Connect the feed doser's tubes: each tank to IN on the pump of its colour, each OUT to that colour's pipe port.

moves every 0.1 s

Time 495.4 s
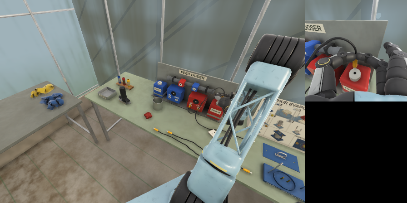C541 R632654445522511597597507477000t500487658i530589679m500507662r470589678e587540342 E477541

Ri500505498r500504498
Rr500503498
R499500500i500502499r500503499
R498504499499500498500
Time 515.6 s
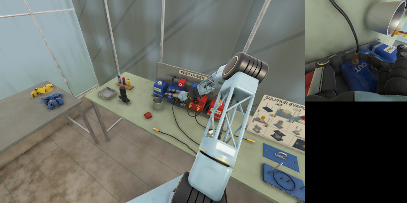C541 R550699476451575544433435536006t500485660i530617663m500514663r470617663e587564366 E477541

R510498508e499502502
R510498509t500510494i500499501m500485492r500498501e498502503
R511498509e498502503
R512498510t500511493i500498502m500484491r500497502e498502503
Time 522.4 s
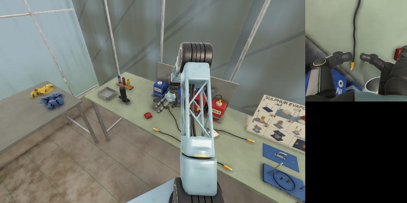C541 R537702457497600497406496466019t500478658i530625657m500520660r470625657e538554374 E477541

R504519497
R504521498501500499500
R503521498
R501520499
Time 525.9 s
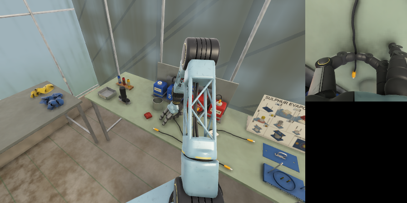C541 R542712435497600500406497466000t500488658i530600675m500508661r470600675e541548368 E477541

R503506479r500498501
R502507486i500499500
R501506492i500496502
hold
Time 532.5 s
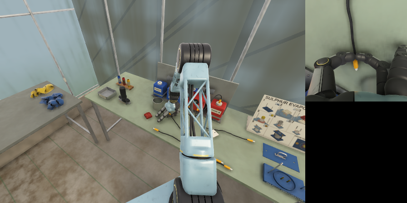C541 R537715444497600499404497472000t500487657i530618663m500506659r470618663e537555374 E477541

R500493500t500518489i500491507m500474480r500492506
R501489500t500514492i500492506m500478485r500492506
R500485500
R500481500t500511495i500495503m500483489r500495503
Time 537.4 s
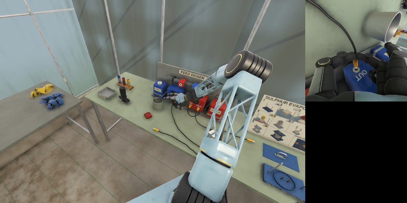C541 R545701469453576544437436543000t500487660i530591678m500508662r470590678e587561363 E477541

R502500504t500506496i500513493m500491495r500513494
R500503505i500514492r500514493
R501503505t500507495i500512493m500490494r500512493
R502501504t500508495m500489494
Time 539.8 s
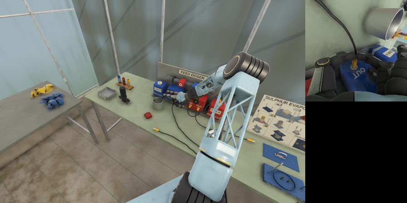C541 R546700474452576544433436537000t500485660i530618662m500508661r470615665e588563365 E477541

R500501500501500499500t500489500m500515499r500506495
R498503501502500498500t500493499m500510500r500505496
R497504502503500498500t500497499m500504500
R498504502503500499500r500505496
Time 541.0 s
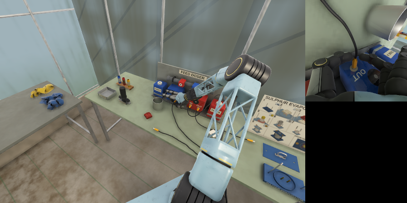C541 R545702475453575547432436535014t500480658i530625657m500517660r470623659e590566365 E477541

R501498499500501500500t500503500m500495500
R501496499t500503500m500495500
R503496501t500504500m500495500
R504498503t500499499m500495500
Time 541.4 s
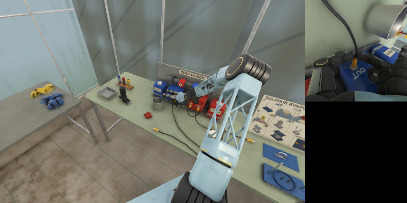C541 R546701475454575547432436535007t500482659i530625657m500512660r470623659e590565365 E477541

R505499504t500498499m500495500
R505499505t500501499m500499499
R505499505t500512494i500498502m500485490r500499500
R505499505t500521488i500494505m500473479r500496503
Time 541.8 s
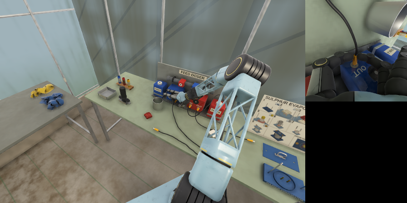C541 R548701476454575547432436535007t500482658i530624658m500512660r470621660e590565365 E477541

R506499506t500525484i500492507m500466472r500493506
R507498507i500492507r500493505
R508498509i500492506r500495504
R510497510500500499500i500492506r500495503
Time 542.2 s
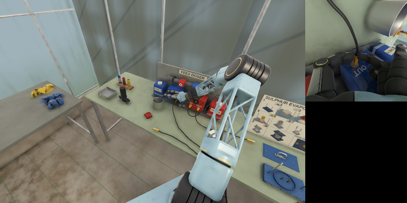C541 R548701477453575547432435535005t500484657i530614666m500512660r470612667e590565366 E477541

R511497511t500522486i500493505r500494504
R513497513i500493505
R515497514i500495503r500494504
R501501501500500500500 B500500500
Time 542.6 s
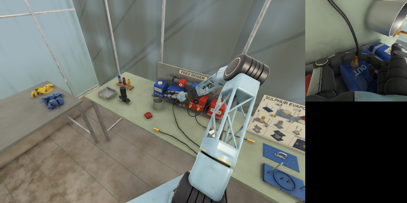C541 R549701477453575547432436535006t500483657i530606671m500512660r470606671e590565366 E477541

R500501501
Ri500498501r500499500
Ri500496502
hold
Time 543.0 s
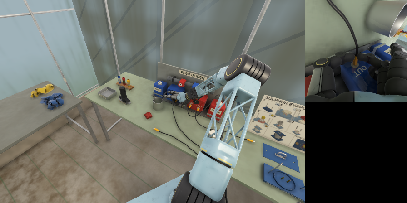C541 R548701477453575547432436536005t500484657i530603673m500512660r470603672e590565365 E477541

Ri500496502r500497502
R501499502i500496502r500495502
R500499501
R500499500
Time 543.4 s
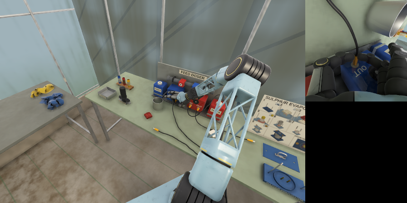C541 R548701476453575547432436536005t500484657i530599675m500512660r470599674e590565365 E477541

Ri500497501r500496502
hold
hold
Ri500497501r500497501
R501499502
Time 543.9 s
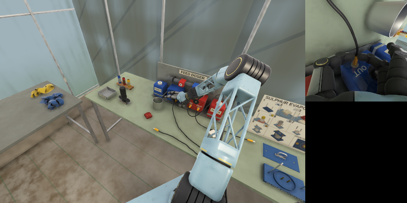C541 R548701476453575547432436535005t500484657i530595676m500512660r470595676e590565365 E477541

R503499504
R500500500
hold
hold
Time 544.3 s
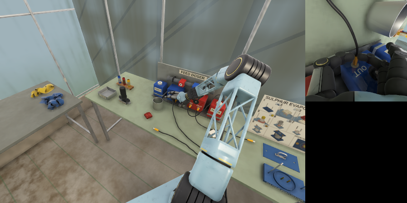C541 R548701476453575547432436535005t500484657i530594676m500512660r470595676e590565365 E477541

R500499500
hold
R500499500
hold
Rt500516490i500507497m500473481r500506497
R499499500t500504497i500517491m500491493r500510495
Rt500493501i500526484m500507500r500526484
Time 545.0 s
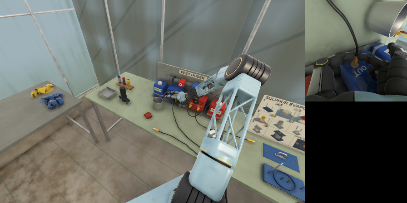C541 R548701476453575547432436535006t500483657i530601673m500512660r470599674e590565365 E477541

Rt500492501m500510500r500518489
Rt500492501i500515489m500511500r500516489
Rt500494501i500507494m500507501r500510492
R500500499t500498500m500502500
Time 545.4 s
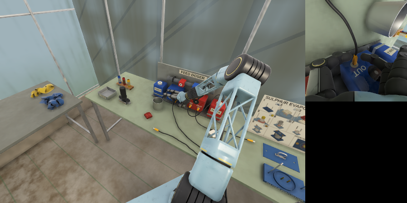C541 R548701476453575547432436535024t500475658i530623658m500523660r470620661e590565365 E477541

Ri500502498
Rt500501500m500499500
hold
R498500498
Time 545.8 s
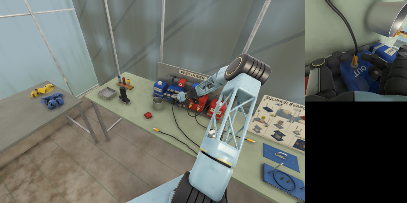C541 R548701476453575547432436535024t500475658i530623659m500522660r470624657e590565365 E477541

R495501497500500499500i500503497
R494501496
R493501495
hold
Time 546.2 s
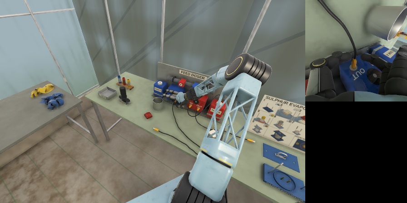C541 R545701474454576547431436535024t500475658i530622659m500522660r470624657e590564365 E477541

hold
hold
R502501502t500501500i500503498m500499500
R504501503t500505500m500495500
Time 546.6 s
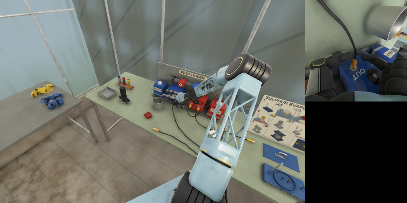C541 R546701475454576547431436535023t500476658i530623658m500522660r470624657e590564365 E477541

hold
Rm500495500
R499500499501500500500t500504500m500495500
R499499499501500501500m500495500
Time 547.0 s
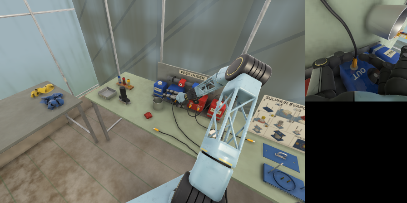C541 R546702475454575547432436535012t500481658i530625657m500516660r470624657e590565365 E477541

R502499501t500503500m500495500
R505498504t500504500m500495500
R507498506t500499499m500495500
R508498507t500500499m500499500
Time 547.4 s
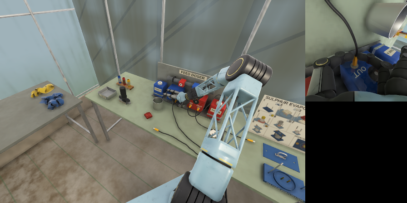C541 R548701476453575547432435535008t500481659i530625657m500513661r470624657e591566365 E477541

R506498507t500509495i500497503m500486492r500497503
R502499505t500519489i500493506m500473480r500493506
R500499503t500525483i500493506m500464470
R501497502t500524484i500492506m500464471r500492506
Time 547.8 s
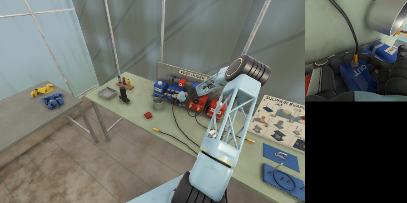C541 R549701478453575547432435535007t500482657i530619662m500513660r470619662e591566365 E477541

R502497501t500523485i500492506r500492506
R503497501i500492506m500465472r500492506
R503498500i500492505r500492506
R504499500i500492505r500492505
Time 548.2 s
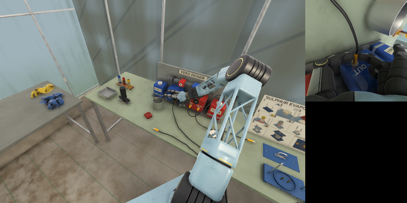C541 R549701477453575547432435534007t500482657i530610668m500513660r470614666e591566365 E477541

R504500500i500492505r500492505
R504501500i500492505r500492505
R503501500i500492504r500492505
R503502501
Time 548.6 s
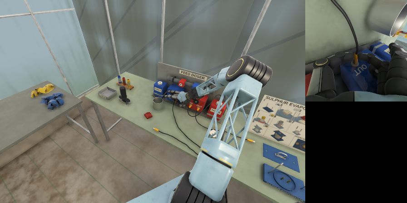C541 R549701477453574547432435534007t500483657i530599674m500513660r470607670e592566365 E477541

R502502501r500492504
R501502502i500496501r500493504
R500501502
R500500503r500493504
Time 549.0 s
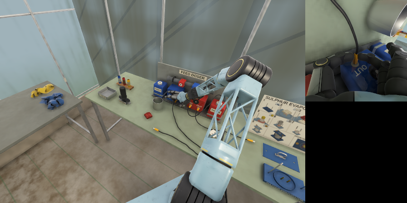C541 R549701477453574548432435534007t500483657i530594676m500513660r470604672e592567365 E477541

R500499503
hold
R502499502
R502499501
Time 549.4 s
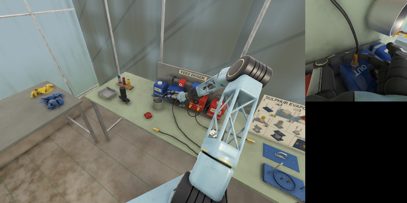C541 R549701477453574548432435533007t500483657i530594676m500513660r470603673e592567365 E477541

R500500498
R496500496
R494501496
R494501497
